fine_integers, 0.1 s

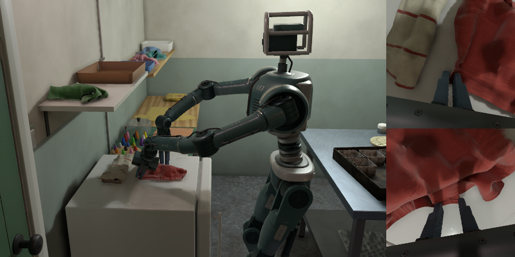R 548 -108 24, 0 0 -100, 77 -63 0, 27. L 642 38 25, 39 -31 -87, -92 -15 -36, 8. Base. Camera 291 1581 773, 6 -95 -32, -100 -7 0
54805,-10841,2374,-28384,-13413,-39,2732,64236,3800,2526,-22080,20286,-8004,832,0,0,0

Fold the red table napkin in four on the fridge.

54736,-10703,2201,-29331,-11187,-53,2432,64226,3808,2490,-22080,20288,-8004,529,0,1,-2
